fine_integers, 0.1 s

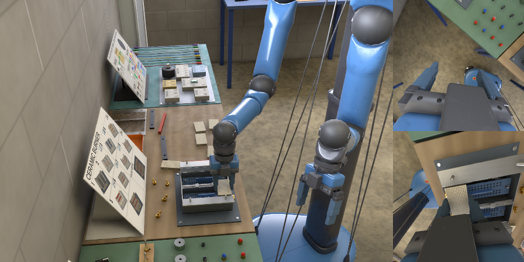R 461 79 906, 0 0 -100, 95 -31 0, 45. L 349 416 1051, 23 18 -96, 18 -97 -14, 94. Base. Camera 932 1017 1841, -31 -77 -56, -92 39 -2
46076,7908,90576,-25452,-18379,-53,4481,34877,41616,105052,-29471,-2422,-3758,9400,0,0,0

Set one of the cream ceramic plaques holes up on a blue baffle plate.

46090,7914,90147,-25450,-18381,-71,3541,34879,41609,105050,-29470,-2421,-3756,9400,7,8,2
